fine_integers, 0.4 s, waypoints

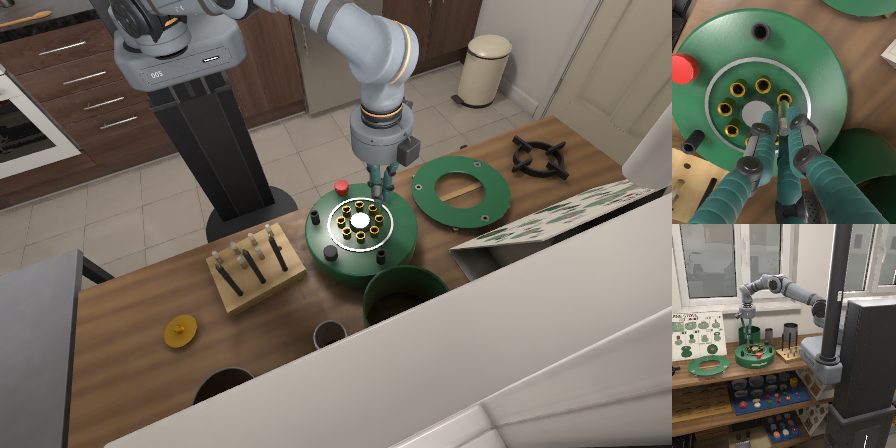R 627 327 160, 1 1 -100, 20 98 1, 11. Base. Camera 1011 122 687, -56 15 -82, 38 92 -9
62717,32710,15985,3133,31213,121,1081,0,0,0

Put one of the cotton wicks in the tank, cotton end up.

62842,32662,13647,3114,31192,46,844,-3,-36,-1
